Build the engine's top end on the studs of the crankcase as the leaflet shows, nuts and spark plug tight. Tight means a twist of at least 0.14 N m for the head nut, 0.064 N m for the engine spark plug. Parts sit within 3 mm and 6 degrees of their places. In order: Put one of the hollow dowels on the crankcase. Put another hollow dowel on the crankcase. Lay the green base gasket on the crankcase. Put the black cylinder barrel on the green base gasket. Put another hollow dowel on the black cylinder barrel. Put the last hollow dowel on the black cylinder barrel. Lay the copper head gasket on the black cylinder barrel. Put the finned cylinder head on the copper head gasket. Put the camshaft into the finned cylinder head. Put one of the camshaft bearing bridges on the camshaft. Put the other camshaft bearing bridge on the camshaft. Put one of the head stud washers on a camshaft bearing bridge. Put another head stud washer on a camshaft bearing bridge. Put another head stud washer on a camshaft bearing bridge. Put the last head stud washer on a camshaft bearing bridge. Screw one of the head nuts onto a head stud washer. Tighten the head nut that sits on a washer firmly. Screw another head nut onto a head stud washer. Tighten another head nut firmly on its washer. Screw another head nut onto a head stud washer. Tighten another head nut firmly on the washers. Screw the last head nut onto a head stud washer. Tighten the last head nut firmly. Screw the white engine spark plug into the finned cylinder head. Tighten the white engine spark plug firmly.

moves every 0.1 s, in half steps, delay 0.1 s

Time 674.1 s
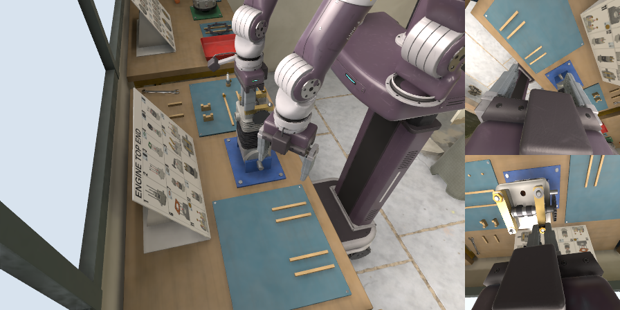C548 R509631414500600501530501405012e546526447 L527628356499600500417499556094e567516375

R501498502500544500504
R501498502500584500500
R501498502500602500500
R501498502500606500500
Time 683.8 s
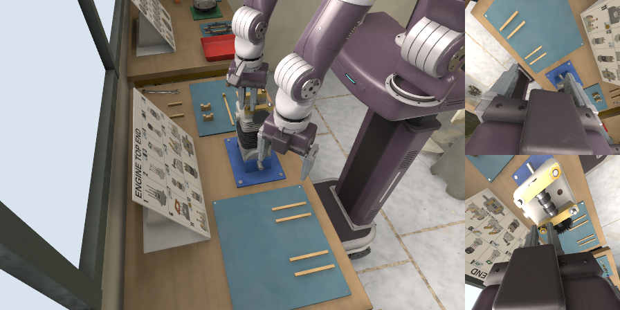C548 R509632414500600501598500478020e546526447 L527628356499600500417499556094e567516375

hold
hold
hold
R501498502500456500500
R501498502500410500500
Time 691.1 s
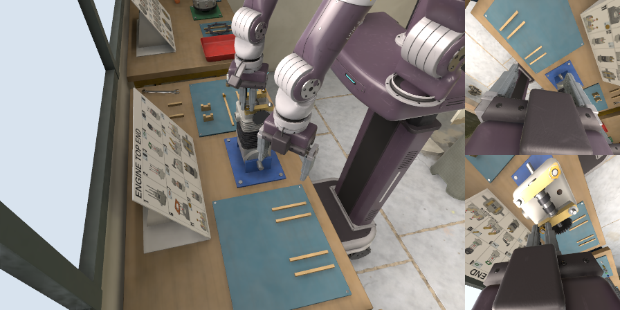C548 R509632414500600501598500478013e546526447 L527628356499600500417499556094e567516375

R501498502500500500510
R501498502498500499507
hold
hold
R501496502
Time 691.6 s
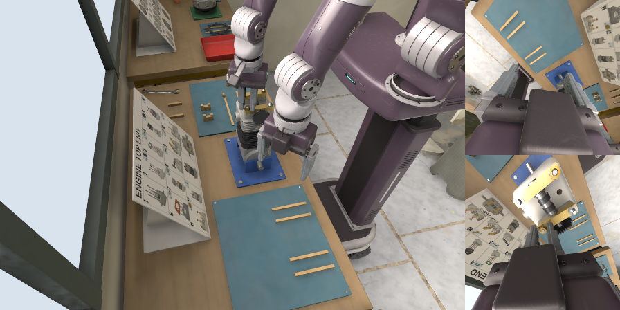C548 R509632414501600501597499478020e546526447 L527628356499600500417499556094e567516375

R501490502
R501478502
R500464506
R499460518499494502500
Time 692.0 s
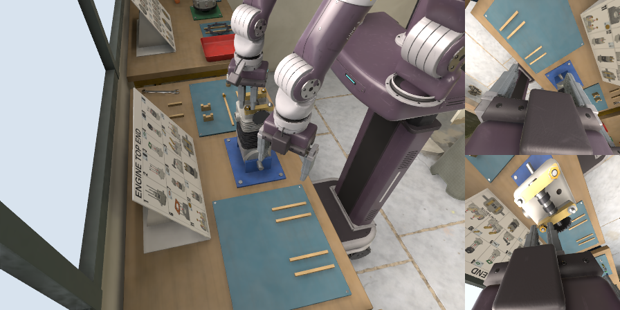C548 R509630414501600501598499478020e546525448 L527628356499600500417499556094e567516375

R496462538500482500500
R490472559500472500500
R484486583500468500500
R482502595500464500503
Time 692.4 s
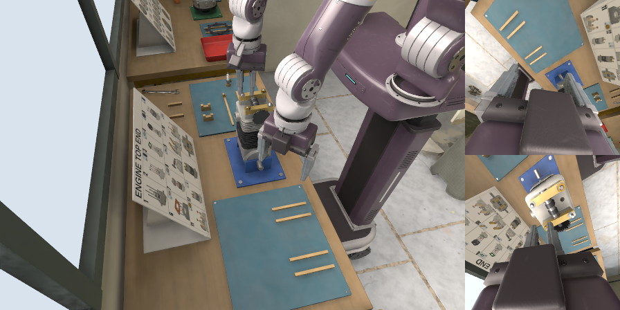C548 R508623421500600500599500490020e548519454 L527628356499600500417499556094e566516374

R482516597502462501500
R482532595502462501500
R484546589502462501500
R485558585502462501500
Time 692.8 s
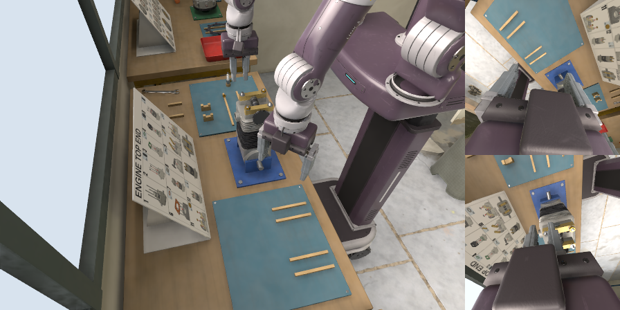C548 R504626441501600500599500517023e546518464 L527628356499600500417499556094e566516374

R484564583502462501500
R484568581502462501500
R486568581501462502500
R486566581501464502500
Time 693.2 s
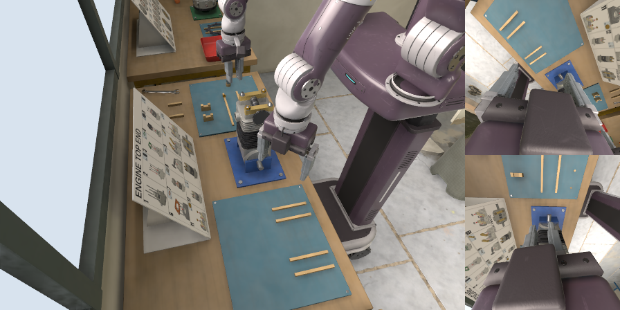C548 R500639459501600500590499544023e537524470 L527628356499600500417499556094e567516374

R486568581501462502500
R484568583501462502500
R484568583502462501500
R484568581502462501500
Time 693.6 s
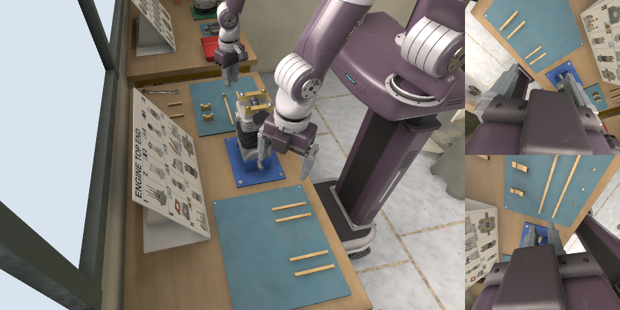C548 R497654476501600499574500568023e527535479 L527628356499600500417499556094e567516374

R487566579501464502500
R486566581501464502500
R486566581501462502500
R486564575501462502500
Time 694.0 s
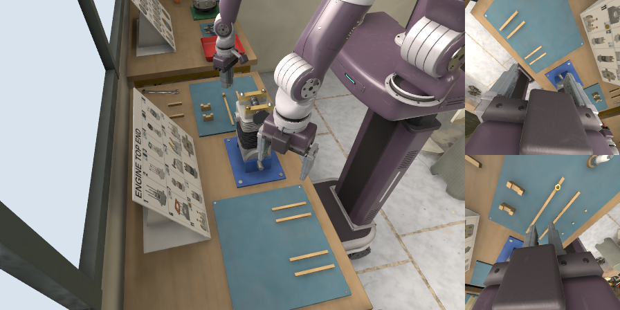C548 R493669493501600499552500585023e520547491 L527628356499600500417499556094e567516374

R486556565501462502500
R490544551502464501500
R495526534502470501500
R499514518501456502500
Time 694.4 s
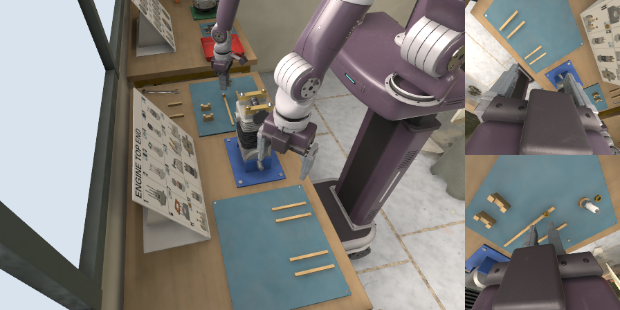C548 R490681507502600499526501596023e517560501 L527628356499600500417499556094e567516375

R500504508501430502500
R502500501501410502500
R501498498500404500500
R502498501500404500500
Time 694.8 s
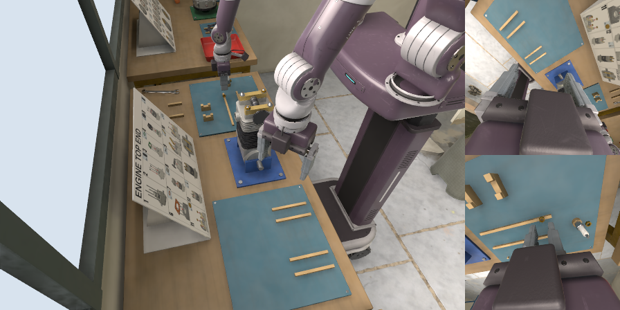C548 R489683509501600499478501598023e517562502 L527628356499600500417499556094e567516375

R502498501500404500500
R502498501499404502500
R501498498499404502500
R502498499502426501500
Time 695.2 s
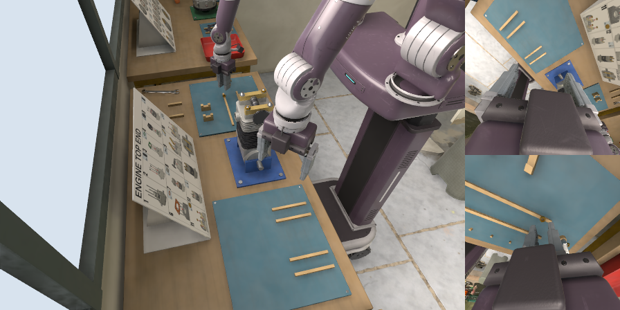C548 R489683509501600499419501558023e517562502 L527628356499600500417499556094e567516375

R502498501502464501500
hold
hold
hold
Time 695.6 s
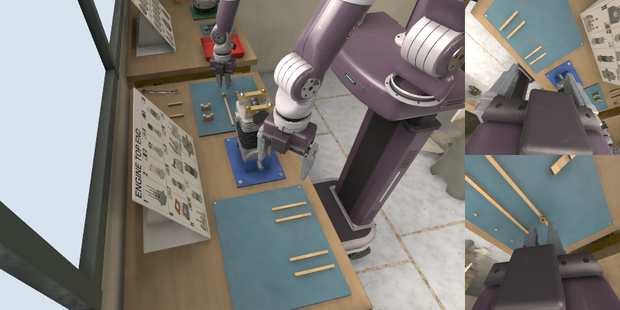C548 R489683509501600500404501528023e517562502 L527628356499600500417499556094e567516375

hold
hold
R502498499
R503498497
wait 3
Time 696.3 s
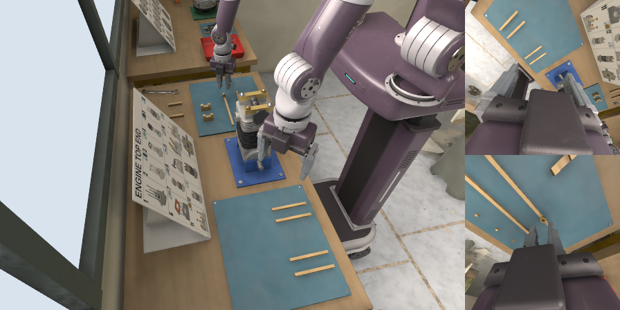C548 R489683509501600500404501528023e517562502 L527628356499600500417499556094e567516375

R500506500
R500516500
R501526498
R501534498
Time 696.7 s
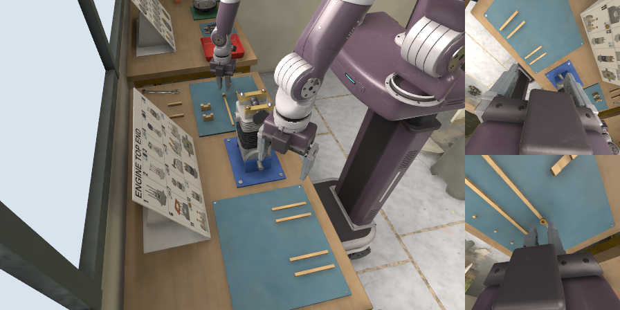C548 R489685509501600500404501528023e516564502 L527628356499600500417499556094e567516375

R500536500
R500532500
R502522501
R502510501
